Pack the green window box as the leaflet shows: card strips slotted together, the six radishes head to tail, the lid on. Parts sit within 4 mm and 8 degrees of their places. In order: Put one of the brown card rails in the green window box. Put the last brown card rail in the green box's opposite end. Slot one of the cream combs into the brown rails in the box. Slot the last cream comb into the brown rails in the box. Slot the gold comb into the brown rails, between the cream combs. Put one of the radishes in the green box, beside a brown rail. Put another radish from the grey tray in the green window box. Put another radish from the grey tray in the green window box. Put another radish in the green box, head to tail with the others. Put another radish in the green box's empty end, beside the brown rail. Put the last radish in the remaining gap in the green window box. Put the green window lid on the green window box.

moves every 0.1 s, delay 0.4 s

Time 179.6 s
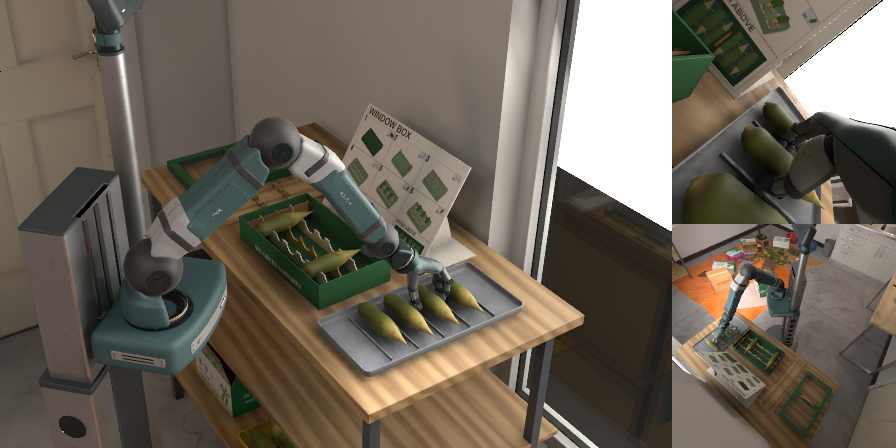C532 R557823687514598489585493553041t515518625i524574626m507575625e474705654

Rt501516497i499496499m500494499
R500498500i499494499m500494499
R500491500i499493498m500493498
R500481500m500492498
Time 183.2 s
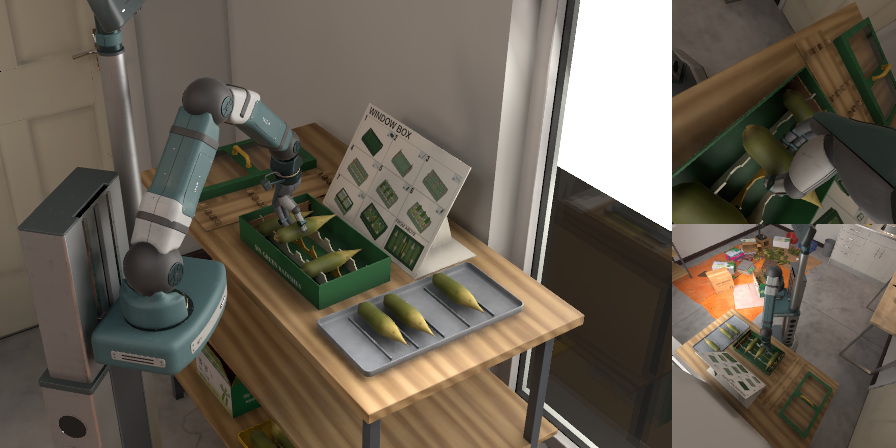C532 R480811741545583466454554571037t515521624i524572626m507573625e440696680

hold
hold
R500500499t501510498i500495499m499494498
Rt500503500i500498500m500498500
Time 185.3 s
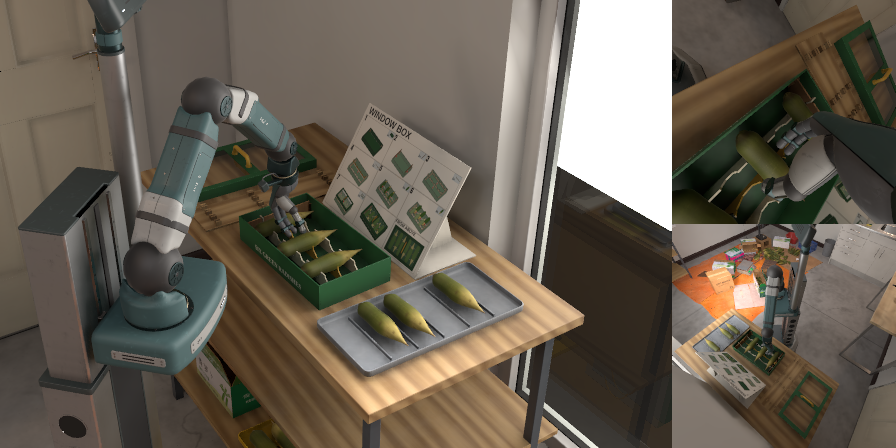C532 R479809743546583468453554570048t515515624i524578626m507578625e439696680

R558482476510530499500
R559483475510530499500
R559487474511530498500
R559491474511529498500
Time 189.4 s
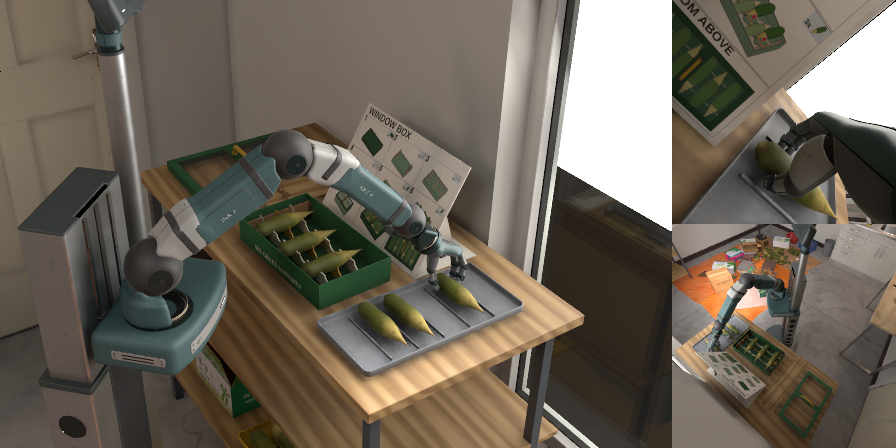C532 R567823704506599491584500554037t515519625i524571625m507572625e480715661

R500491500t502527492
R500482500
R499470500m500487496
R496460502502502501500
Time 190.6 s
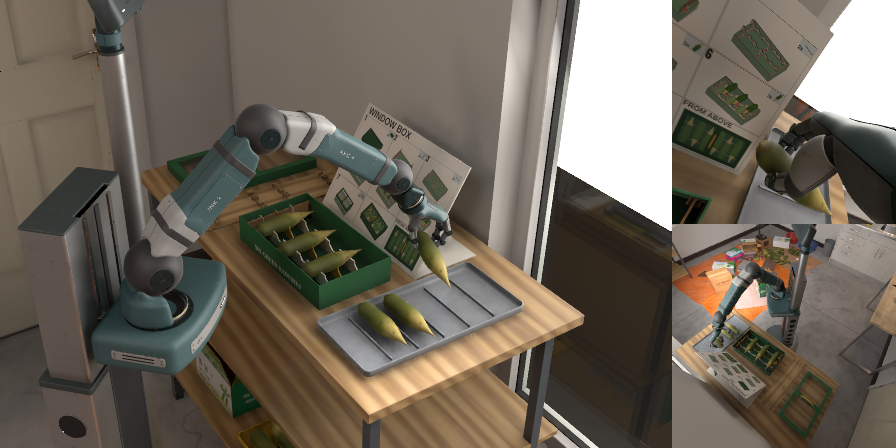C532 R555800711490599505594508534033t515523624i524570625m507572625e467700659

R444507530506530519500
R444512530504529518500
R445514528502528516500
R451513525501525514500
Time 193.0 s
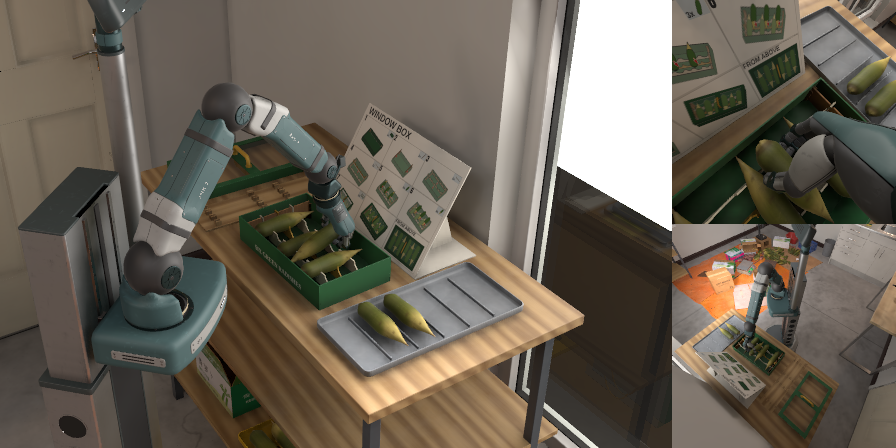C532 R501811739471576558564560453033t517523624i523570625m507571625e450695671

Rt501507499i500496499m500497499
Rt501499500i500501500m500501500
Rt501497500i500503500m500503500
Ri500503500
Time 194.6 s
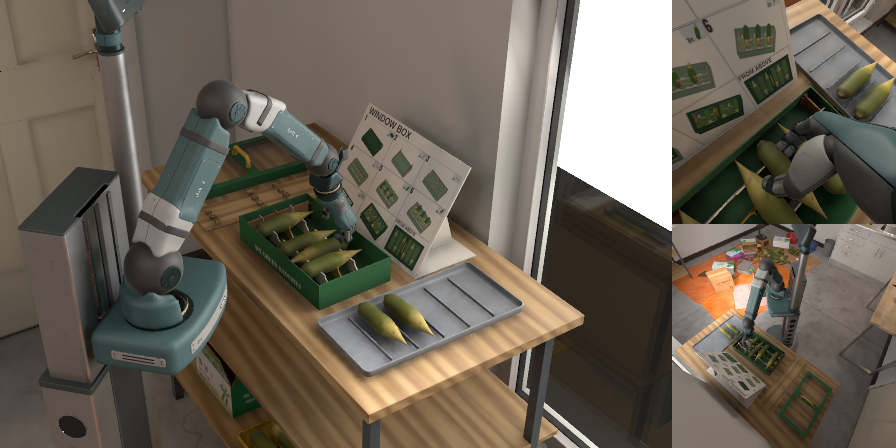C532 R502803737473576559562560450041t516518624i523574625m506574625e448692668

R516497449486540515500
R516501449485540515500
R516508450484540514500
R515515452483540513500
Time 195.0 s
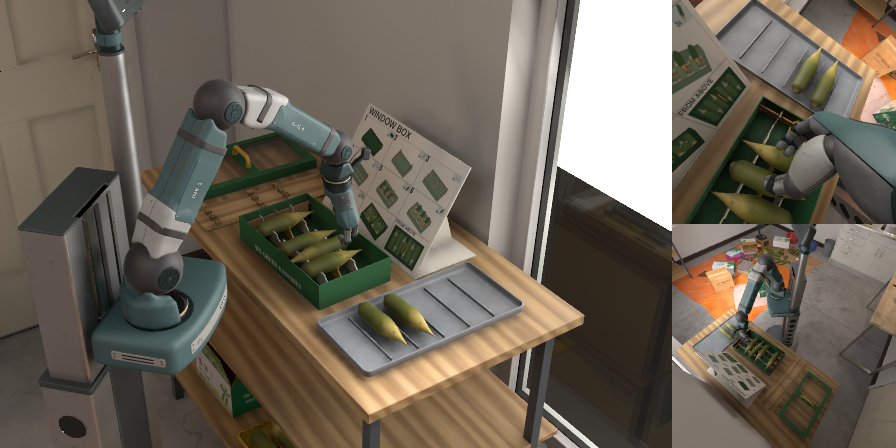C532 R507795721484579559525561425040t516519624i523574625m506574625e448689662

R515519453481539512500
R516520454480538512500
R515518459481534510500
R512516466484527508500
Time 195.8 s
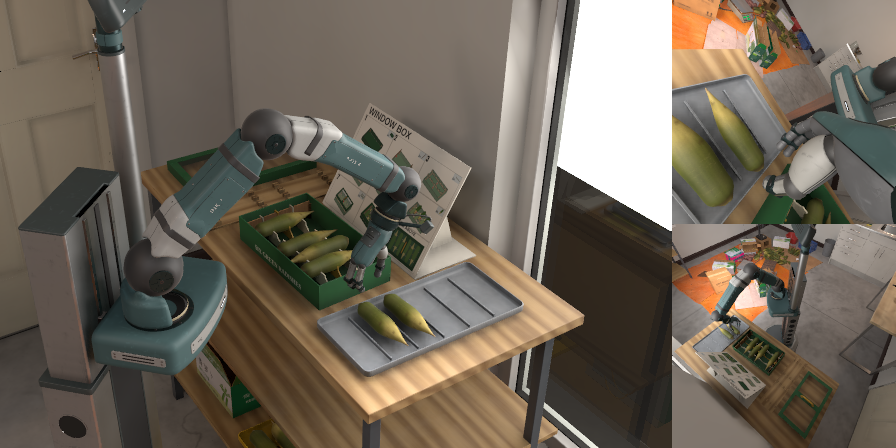C532 R522805679501598520422513438040t516519624i523574625m506574625e470702657

hold
R500500500
R500502500t500495500i500505500m500505500
R498510499501499500500
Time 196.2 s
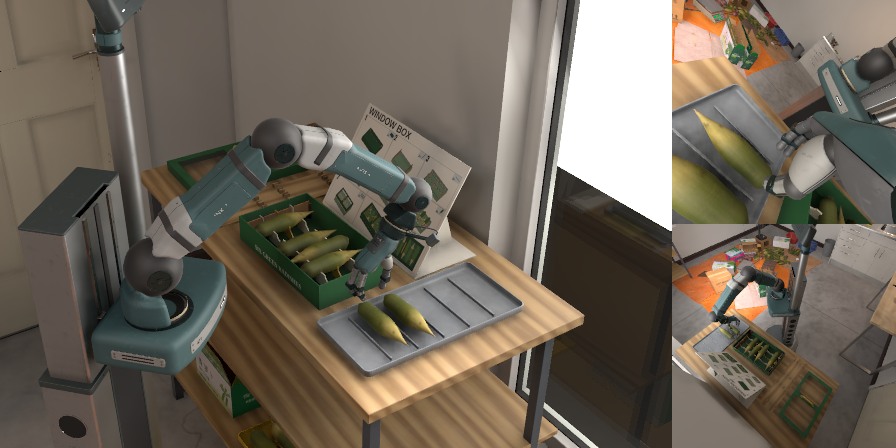C532 R523807675499599513416507446040t516519624i523574625m506574625e475707657

R497520499
R498524499
R500524500
R501520500
R502516500
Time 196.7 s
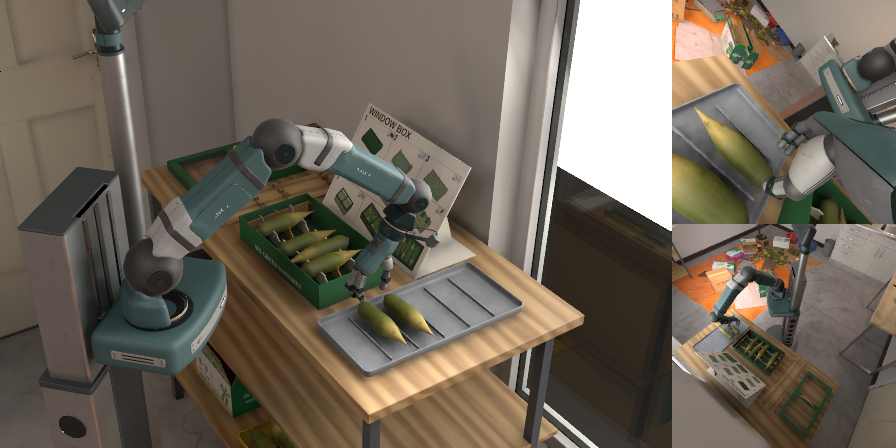C532 R522808675499599514416507446047t515516624i523578625m506578625e475707657

R502513500
R501512500
R501507500
hold
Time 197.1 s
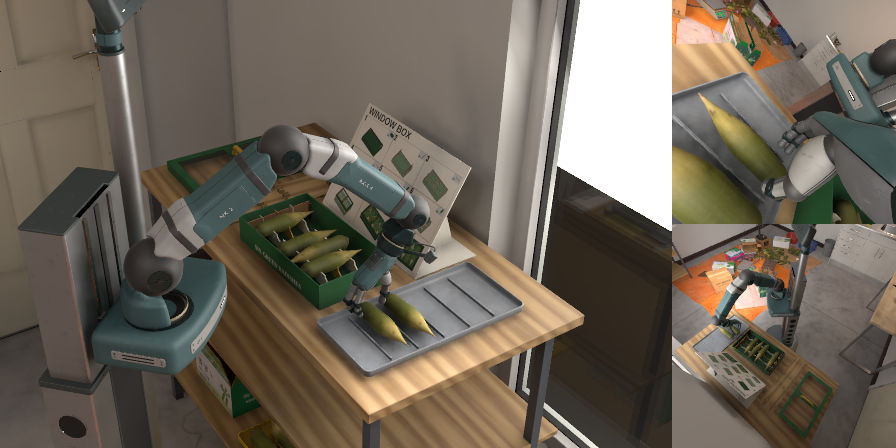C532 R522818675499599514416507445050t515514624i523579625m506579625e478712658

R500500500
hold
Rt500506500i500495500m500495500
hold
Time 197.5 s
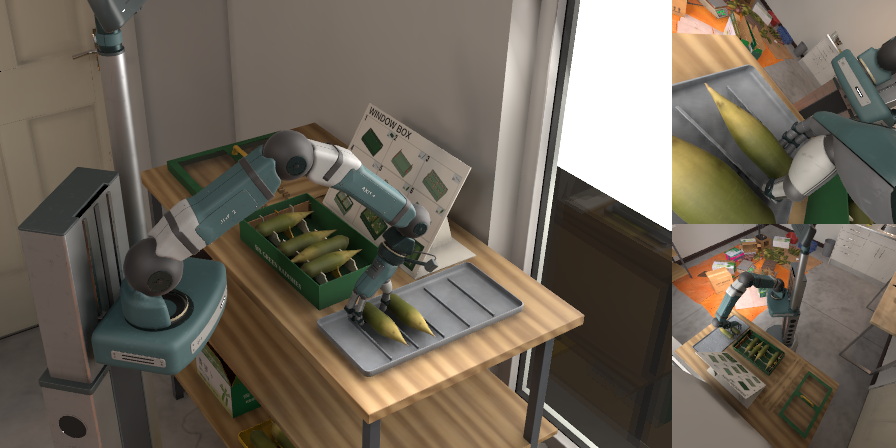C532 R522823675499599514416507446050t515514624i523579625m506579625e480715659

Rt500506500i500495500m500495500
Rt500504500i500495500m500495500
Rt500504500i500495500m500495500
Rt500499500i500501500m500495500
Rt499500500i500499500m500499500
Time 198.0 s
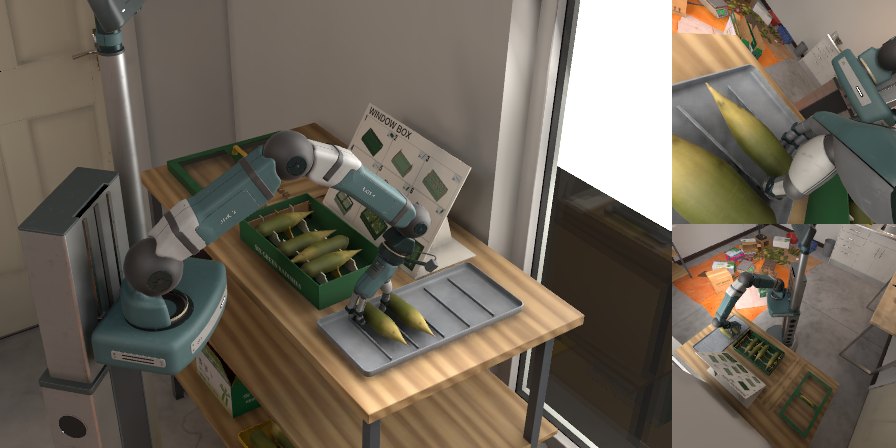C532 R523823675499599514416507446045t516517624i523577625m506577625e480715659

Rt500512498i500494499m500496499
Rt502523495i499489498m500491497
Rt503530491i499486496m499487495
R500498500t503528491
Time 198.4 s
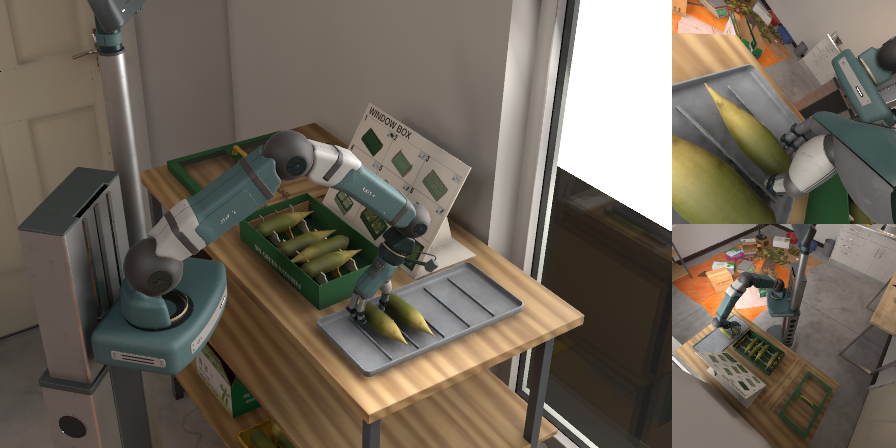C532 R523823675499599514416507446037t516520625i524572626m506571626e480715659

R500491500t503528491i498484496m499485495
R500483500
R500471500501499500500
R499463501503496500500
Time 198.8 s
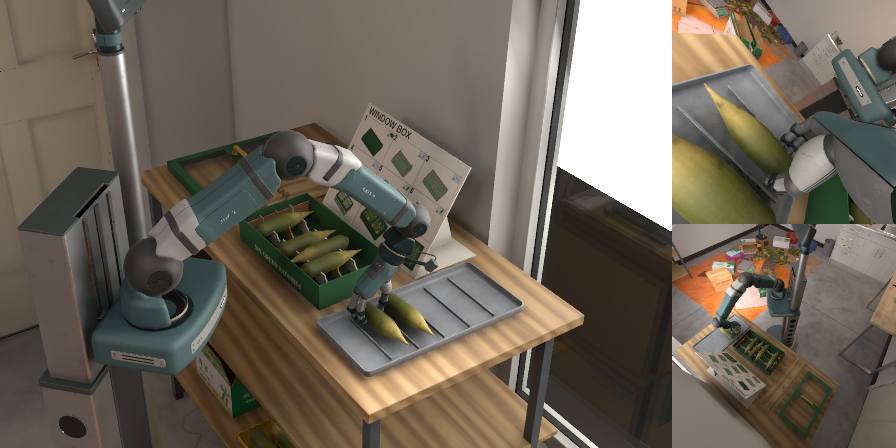C532 R523823675499599514416507446033t515523624i524572625m507570625e480715659

R499464504511484500500
R499472508519471500500
R500479511523463500500
R500483512523461499500
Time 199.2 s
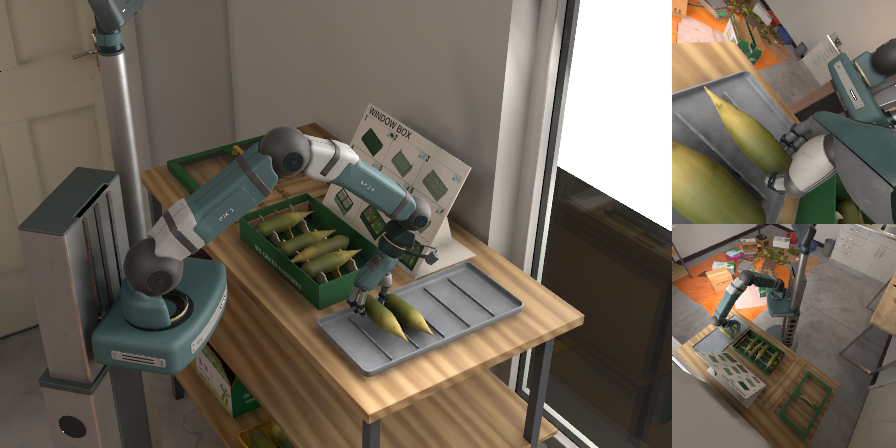C532 R523816675499599515417507445033t516523624i523572625m506570625e478711658

R500487513522459498500
R500489513520458498500
R501491514519458497500
R501494515517457496500
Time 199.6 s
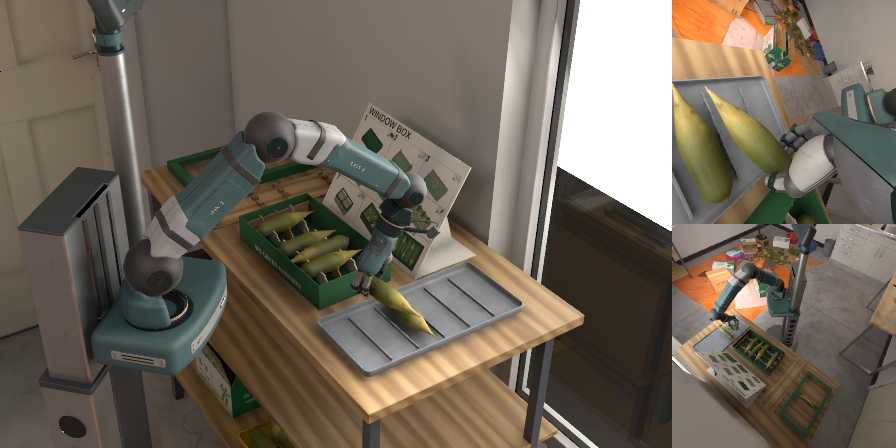C532 R522804679490593536441523423033t516523624i523572625m506570625e471702655

R501495515516456496500
R500496515514456496500
R500495515513456495500
R500495516512456494500
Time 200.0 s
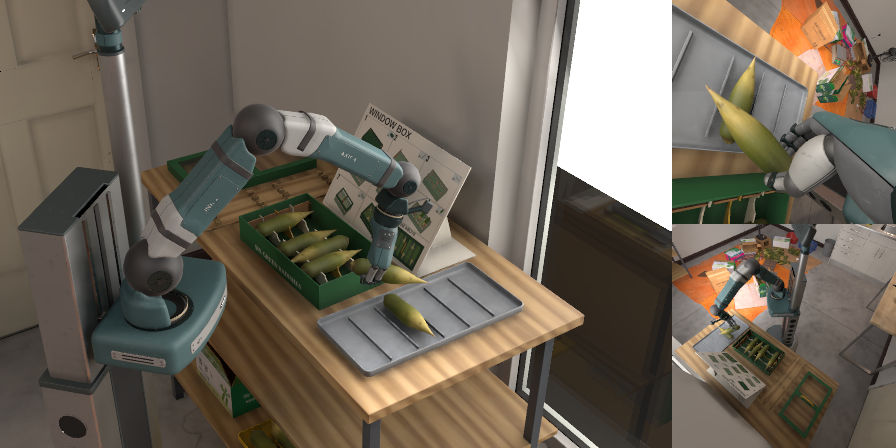C532 R522799685466580549494550413033t516523624i523572625m506570625e466697653

R500494516510455494500
R499495516509455494500
R498495516508455493500
R497494516507455493500
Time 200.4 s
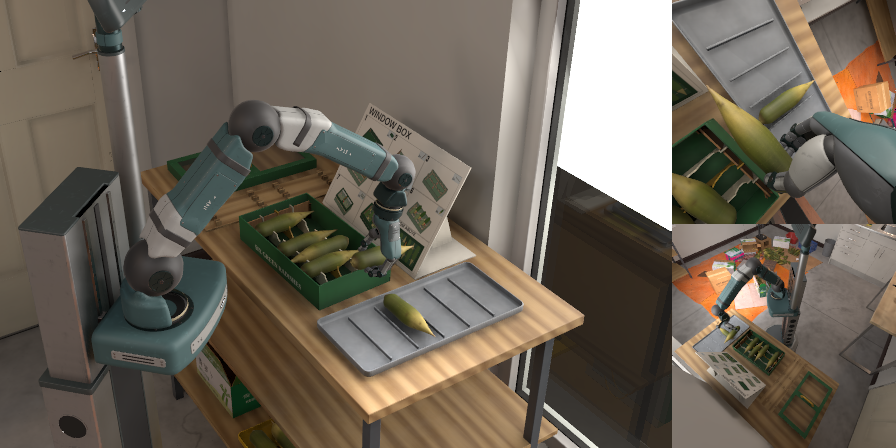C532 R521797691442574535546565440033t516523624i523572625m506570625e464696655

R497494516505454492500
R496494516504454492500
R495494515503455491500t501528491m500486495
R494494515502455490500
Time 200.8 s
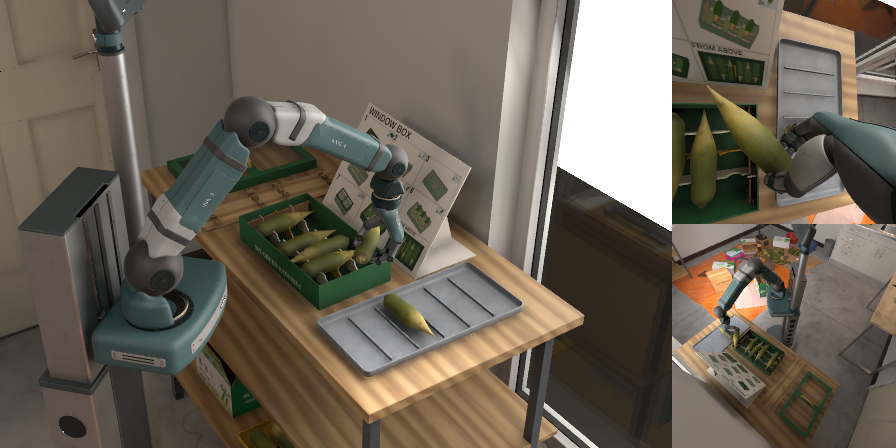C532 R520795697436577503576564491033t516523624i523572625m506570625e462695657

R493495515501455490500
R493496515500455489500
R492499515500455489500
R492501514499456488500
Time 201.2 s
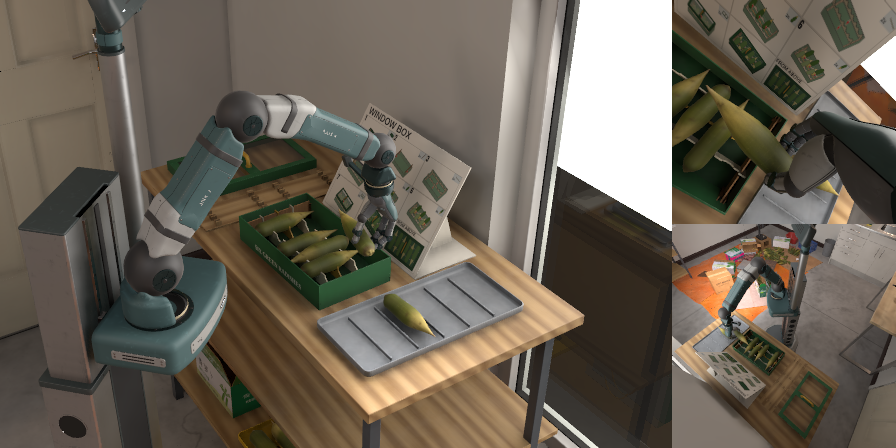C532 R519793702455584470570554546033t516523624i523572625m506570625e458693659

R492504513498456487500
R492506513497456486500
R493506512497459486500
R493505510497463487500
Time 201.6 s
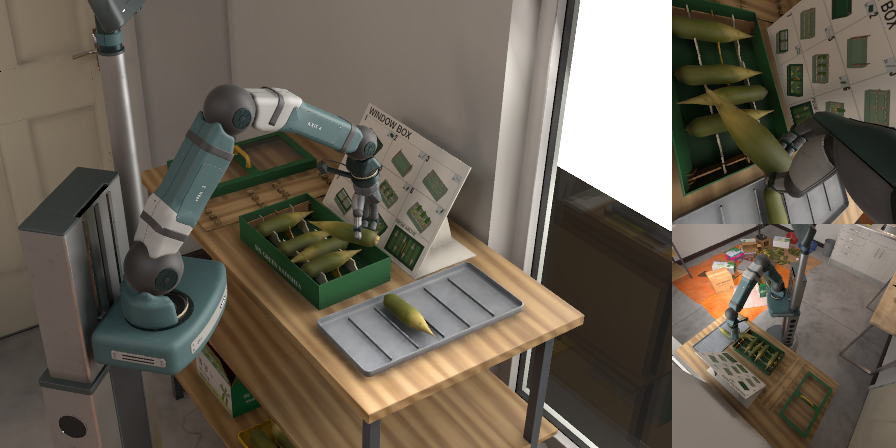C532 R518792708495588453534545583033t516523624i523572625m506570625e452690660

R495503506497476491500
R497501503499489496500
R499500502500496499500
R499500501500498500500
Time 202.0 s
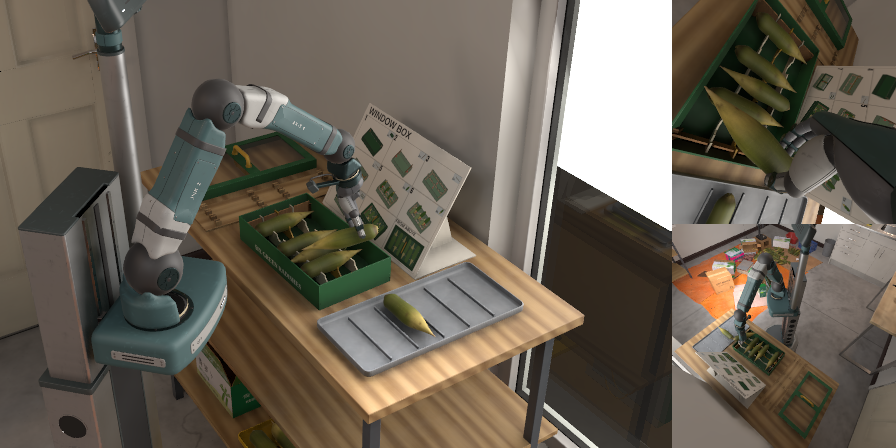C532 R517794713541583462487547588033t516523624i523572625m507570625e447688660

R500500500500499500500
hold
hold
hold
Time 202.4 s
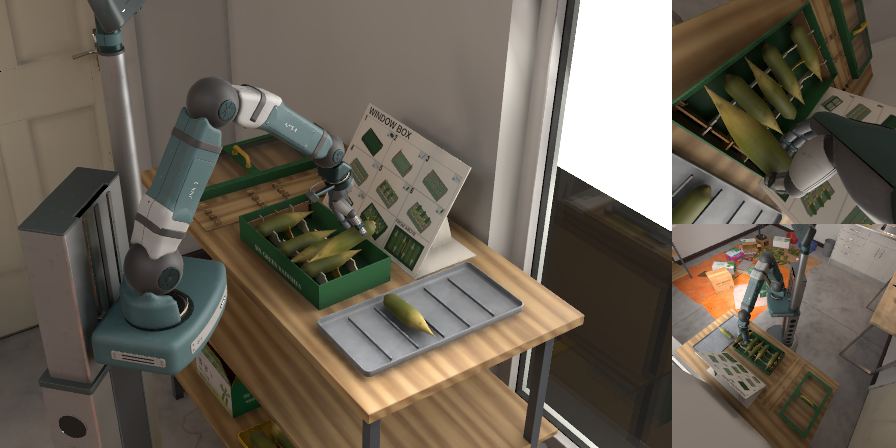C532 R516795716556578471472551582033t516523624i523572625m507570625e445687660

R499510499504499495500
R499521497507498491500
R498526497506498492500
R499526499504498495500
R499523500
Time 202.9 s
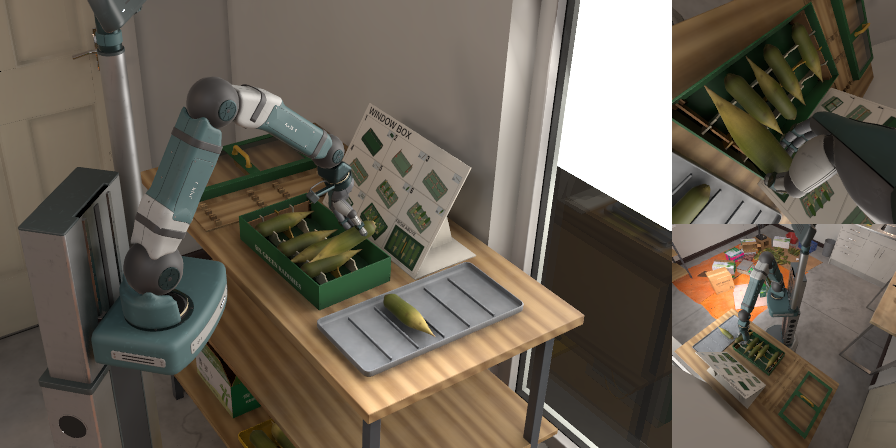C532 R517795716557577471472551581033t516523624i523572625m507570625e445687660

R499518500
R499512500
R499509500
R499505500
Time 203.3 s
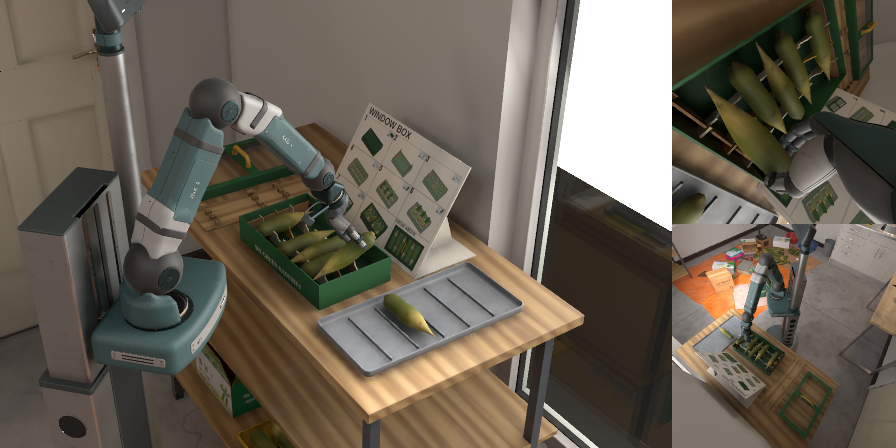C532 R517804715565573479475547584033t516523624i523572625m507570625e447688661

hold
hold
R500500500t502521494i499488497m499489496
Rt501507499i500496499m500496499
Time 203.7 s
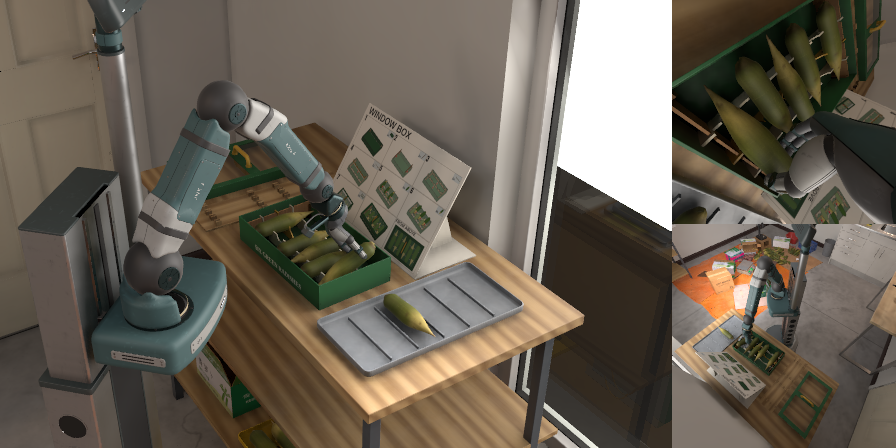C532 R517811715566572479475547585033t515523624i523571625m507570625e449691664

Rt500499500i500501500m500501500
Rt500497500i500504500m500503500
Rm500503500
hold
R499499499t500498500m500501500
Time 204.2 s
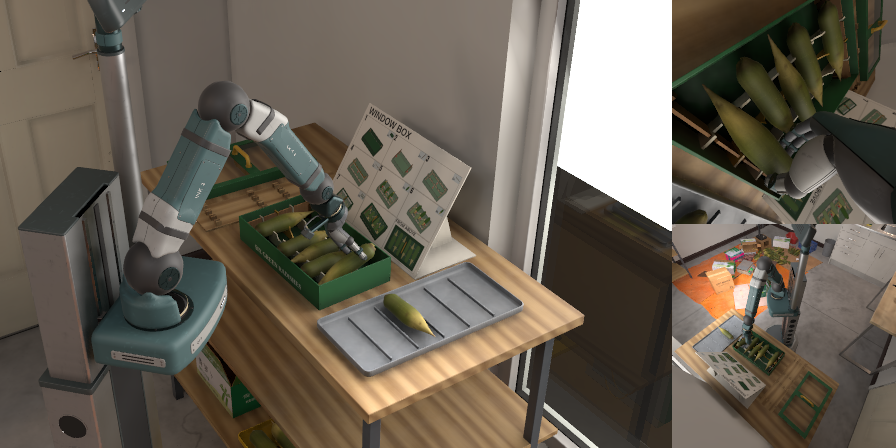C532 R516811715566573479475547584035t514521624i524572625m507571626e450691664

R497496500t500499500
R495493501500499500500
R494491501i499499500
R494487501500499500500i500498500
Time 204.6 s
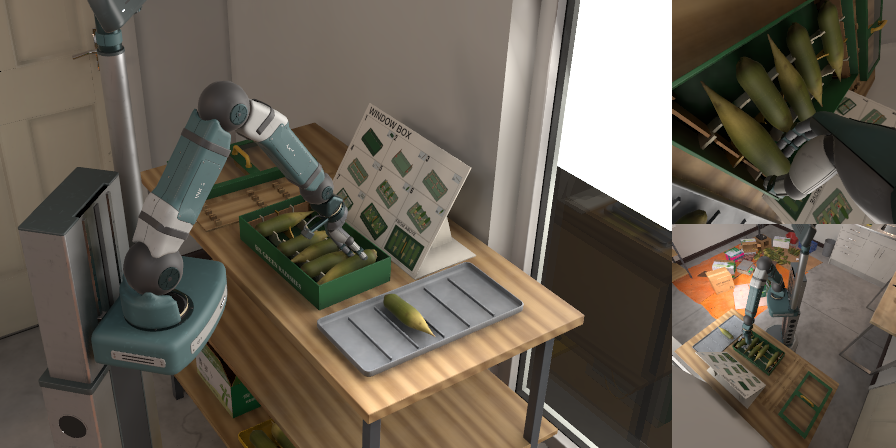C532 R516811715566573479475547585040t514519624i524576625m507574626e450691664

R497478500501500500500t501501500
R502472497502504501500
R510479487508517503500
R519491477514529505500
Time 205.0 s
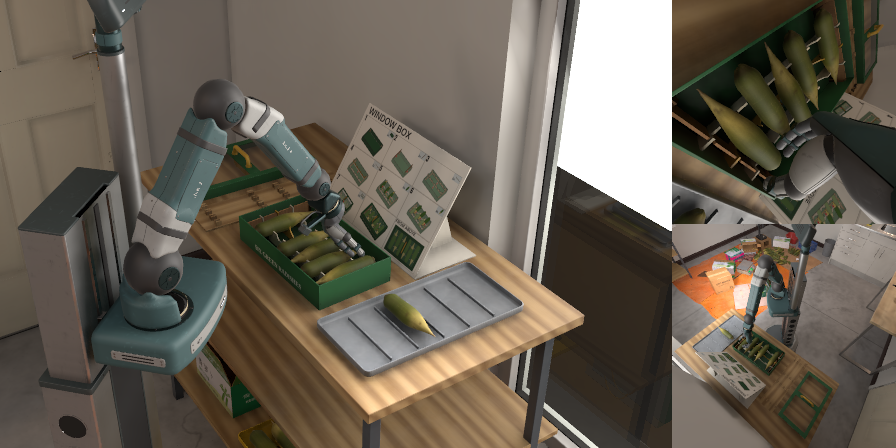C532 R515809716566573480474547584041t514519624i524575625m507574626e448689663

R524501470518536506500
R525506468520538506500
R525509467521538506500
R525509466522538505500
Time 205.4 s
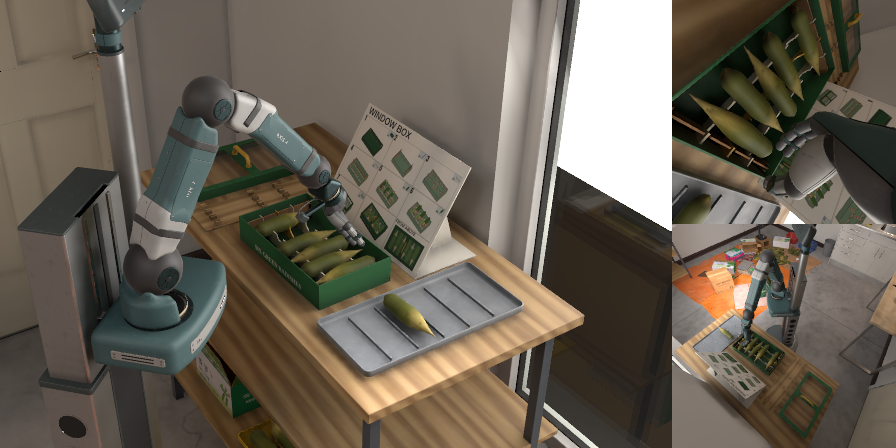C532 R516799712560576476487539591040t515519624i524574625m507574626e444686658

R525509465523537505500
R524509465523536504500
R522508467521532503500
R518507472518527502500
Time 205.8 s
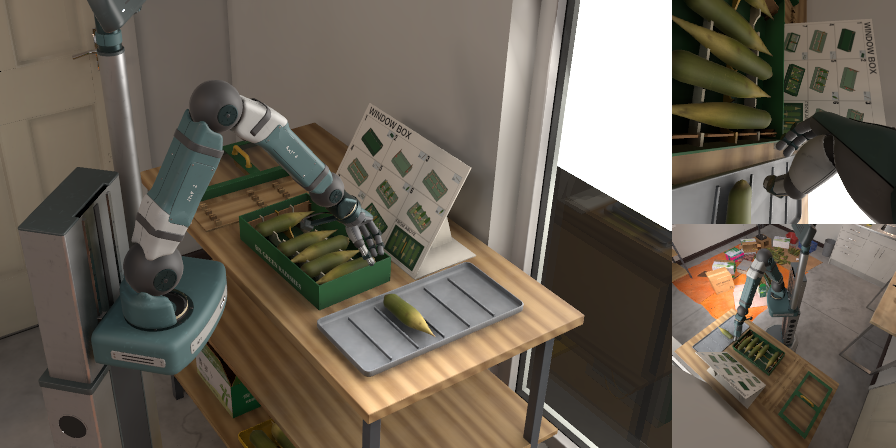C532 R524802701541587472530516594040t515519624i524574625m507574626e447686654

R511505482511516501500
R505502492505507500500
hold
hold
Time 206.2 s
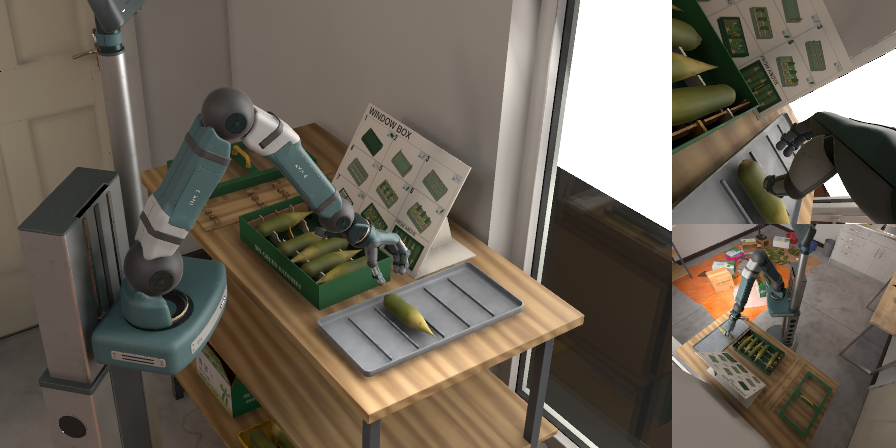C532 R534806687522597488577490563040t515519624i524574625m507574626e453687650

hold
R500500499
R500500499
R500500498
hold
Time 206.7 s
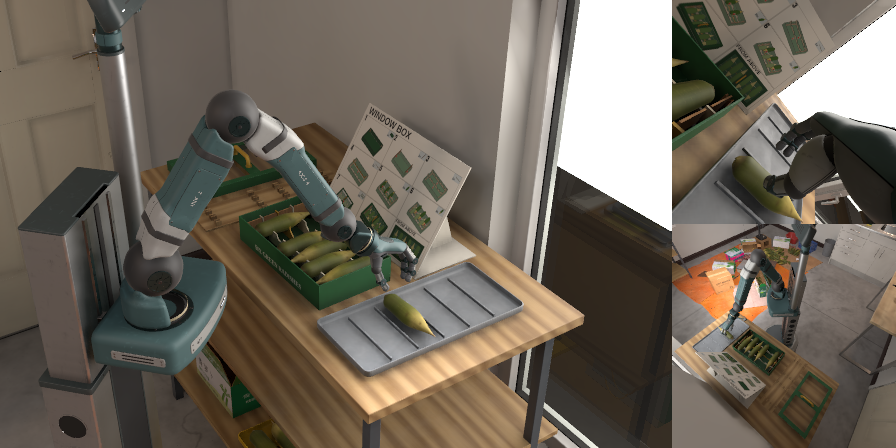C532 R536807684521598494583486554040t515519624i524574625m507574626e455688648

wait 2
R502510500498500503500t500495500i500505500m500505500
R503520501497500506500
R503525501498500505500
R501523500499500503500i500502500
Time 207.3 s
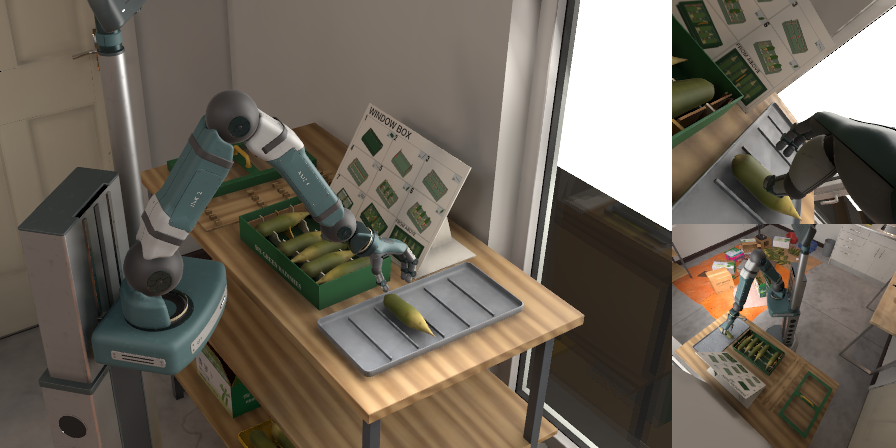C532 R536807683521598493583486554040t515519624i524574625m507574626e455688648

R500519499
R500515499
R500514500
R500512500
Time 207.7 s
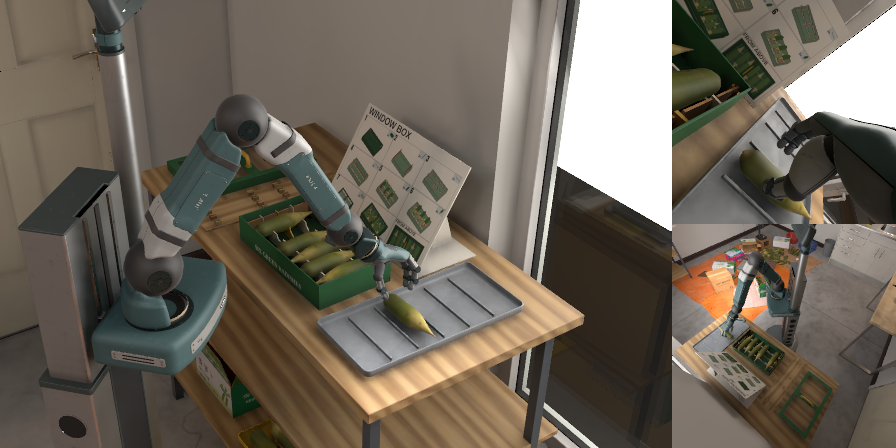C532 R537814683515598491584493554048t515515624i524578625m507579626e460692650

R500507500
hold
hold
hold
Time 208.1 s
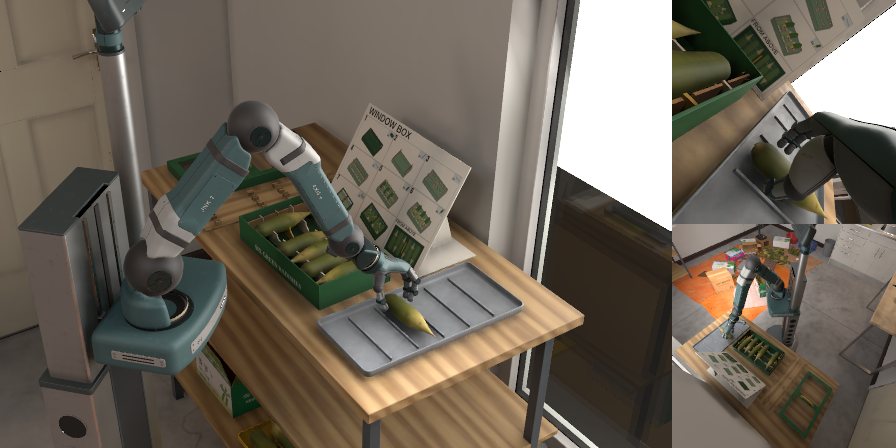C532 R537821683514599490584494554050t515515624i524579625m507579626e465696652

hold
hold
R500500500
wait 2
Rt500506500i500495500m500494500
hold
Ri500495500m500494500
Rt500504500i500495500m500494500
Rt500504500i500495500m500494500
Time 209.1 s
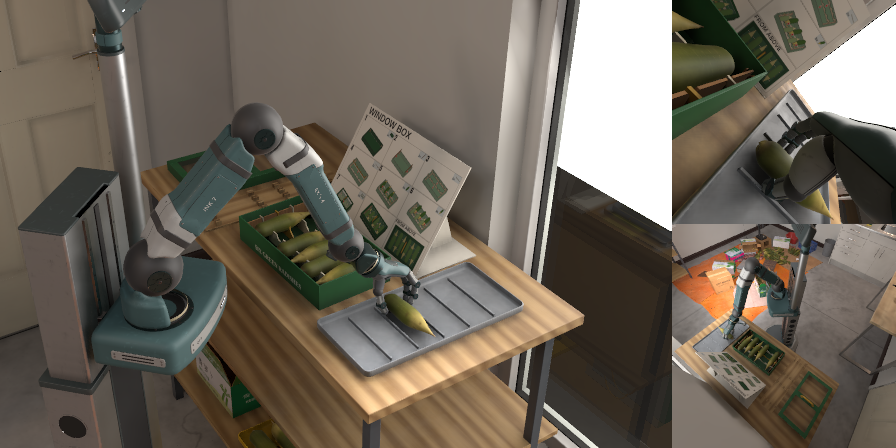C532 R537823683514599490584494554050t515514624i524579625m507579626e466697652

Rt500499500i500495500m500499499
Ri500495500
Rt501506499i500498499m500495498
Rt502519496i499494498m499490497
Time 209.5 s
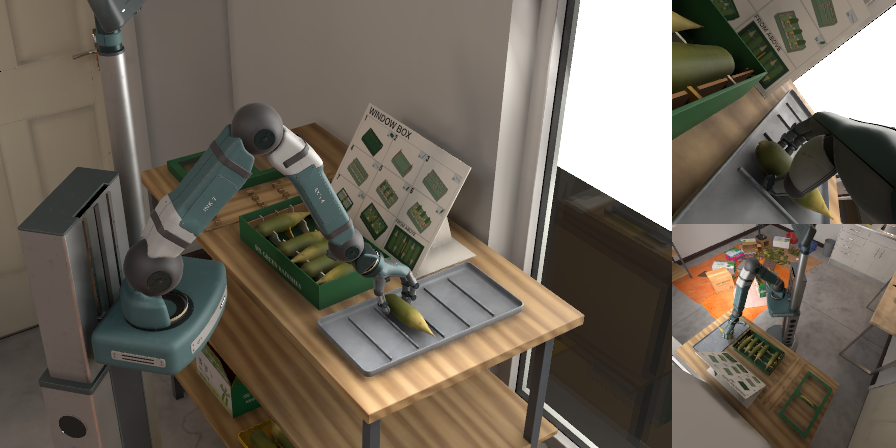C532 R537823683514599490584494554039t515520624i524574625m507573626e466697652

Rt503529492i498490497m499486496
R500495500t503530491i498487497m499485495
R500487500
R499475500t502528492
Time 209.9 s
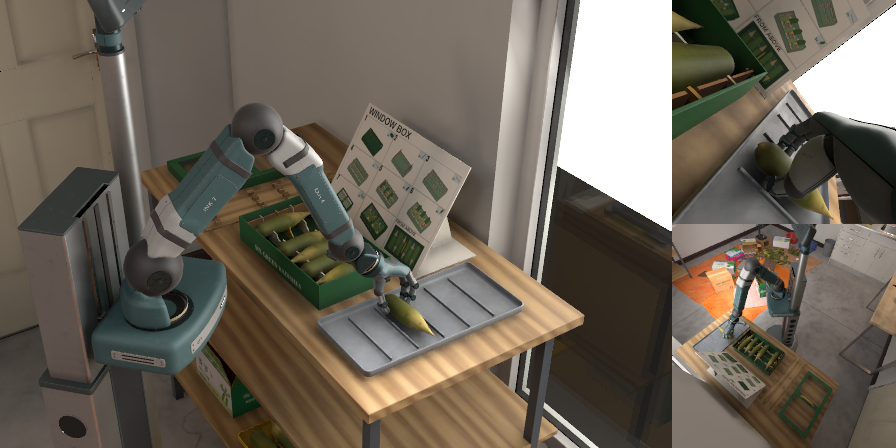C532 R537823683514599490584494554037t515518624i524569626m507572625e466697652

R499463501
R493459511504504505500
R483462528510511512500
R475466541514516516500
